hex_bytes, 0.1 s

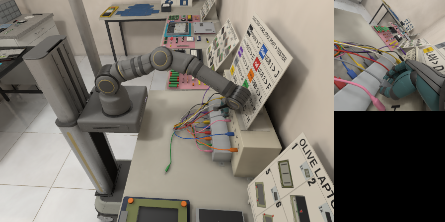R 231 640 674, 4 100 2, 3 -2 100, 15, tips 12 24 104, 20 51 105, 5 52 105. Base. Camera 776, -4 67 74, 100 5 0

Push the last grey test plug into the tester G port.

7F58008058027FC80BFFF800800800800800800800800800800800800
